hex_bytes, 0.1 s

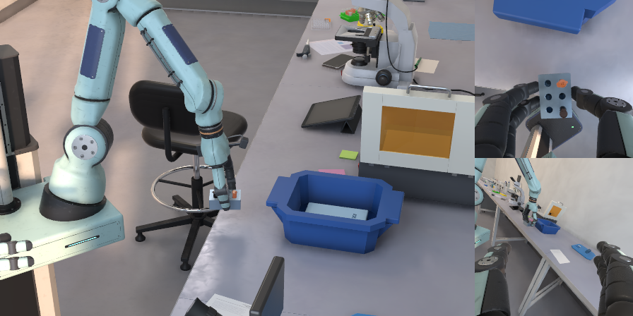R -451 859 1281, 87 12 47, 48 -34 -81, 152, tips 0 -92 177, 15 90 178, -15 90 178. L -38 1010 1739, 17 98 0, -1 0 -100, 51, tips 0 40 176, 15 -33 178, -15 -34 178. Camera 1998, 0 46 89, 100 1 0

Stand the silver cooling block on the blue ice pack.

8008008008008008000008008008008008008008008008008177FD7C3800800800C39800800800800800800800800800
